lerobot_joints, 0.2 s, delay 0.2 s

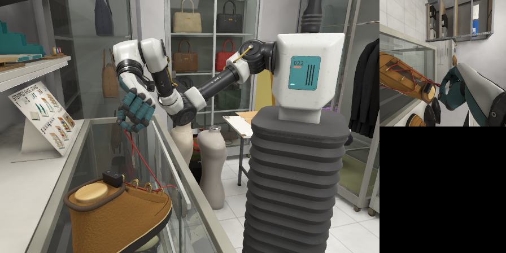R joints 38 41 104 69 -88 -71, 569 -342 258, 64 -12 -76, 18 98 0, 0, tips 18 39 107, 19 51 108, 7 45 62, -10 43 56, -22 42 51. Torso joints 407. Base. Camera 998 20 446, -86 -41 -31, -43 90 0
{"j1.pos": 38.3, "j2.pos": 40.5, "j3.pos": 104.2, "j4.pos": 69.5, "j5.pos": -88.1, "j6.pos": -71.4, "grip.pos": 0, "thumb_x.pos": 17.7, "thumb_y.pos": 39.4, "thumb_z.pos": 107.3, "index_x.pos": 19.1, "index_y.pos": 51.2, "index_z.pos": 108.3, "middle_x.pos": 6.7, "middle_y.pos": 44.9, "middle_z.pos": 62.4, "ring_x.pos": -9.7, "ring_y.pos": 42.8, "ring_z.pos": 55.6, "little_x.pos": -21.9, "little_y.pos": 41.6, "little_z.pos": 50.7, "t1.pos": 407.3, "forward.pos": 0.0, "left.pos": 0.0, "turn_left.pos": 0.0}

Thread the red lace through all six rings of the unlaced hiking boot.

{"j1.pos": 35.9, "j2.pos": 41.6, "j3.pos": 103.5, "j4.pos": 70.6, "j5.pos": -85.7, "j6.pos": -73.4, "grip.pos": 0, "thumb_x.pos": 19.8, "thumb_y.pos": 53.1, "thumb_z.pos": 98.8, "index_x.pos": 22.4, "index_y.pos": 38.8, "index_z.pos": 99.8, "middle_x.pos": 6.6, "middle_y.pos": 44.7, "middle_z.pos": 63.1, "ring_x.pos": -9.8, "ring_y.pos": 42.4, "ring_z.pos": 55.6, "little_x.pos": -21.3, "little_y.pos": 40.8, "little_z.pos": 51.5, "t1.pos": 407.3, "forward.pos": 0.1, "left.pos": 0.3, "turn_left.pos": 0.0}
